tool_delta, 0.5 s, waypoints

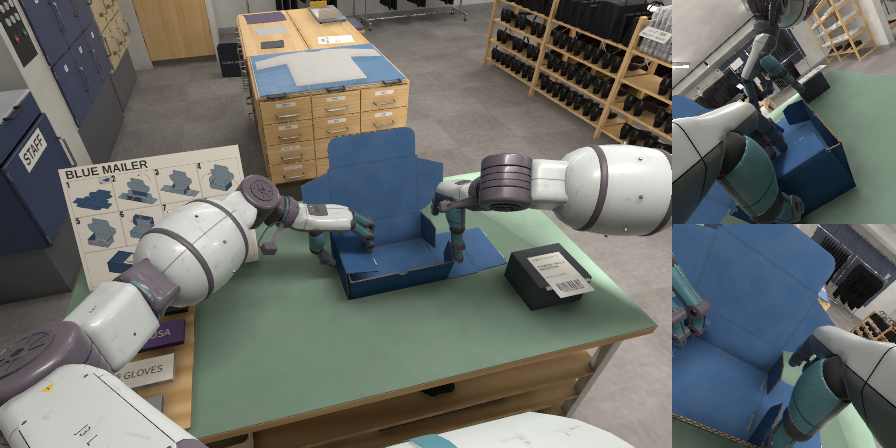R 224 604 700, -1 100 8, -16 -8 98, 85, tips 21 -14 152, 21 130 153, 9 54 93. L 6 643 679, 32 94 13, -92 34 -21, 68, tips 22 -14 153, 30 -102 154, 6 -102 154. Base. Camera 1535, -2 64 77, 100 3 0

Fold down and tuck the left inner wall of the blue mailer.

R501501500500500500499t500499500i500500500m500500499 L502500499500500500499t500500500m501500500 B500500500
